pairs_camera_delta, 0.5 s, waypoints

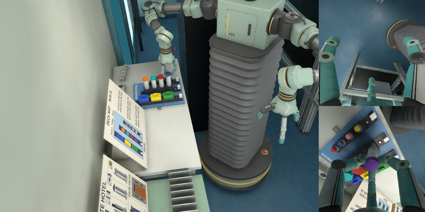R 50 -195 1673, 9 73 67, 48 56 -67, 29, tips 0 -23 146, 20 11 146, -19 11 147. L 480 75 1124, 11 73 68, -75 -38 53, 142, tips 0 82 147, 71 -41 147, -71 -41 147. Base. Camera 1136, -11 -73 -67

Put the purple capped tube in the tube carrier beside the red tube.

R: position x=+1 y=+10 z=+9 rotation rx=+0.0 ry=+0.0 rz=+0.1 grip=-15 thumb thumb_x=+0 thumb_y=+6 thumb_z=-2 index index_x=-9 index_y=-5 index_z=-4 middle middle_x=+8 middle_y=-6 middle_z=-3 | L: position x=+0 y=+0 z=+0 rotation rx=+0.0 ry=+0.1 rz=-0.1 | base forward=+0 left=+0 turn_left=+0.0
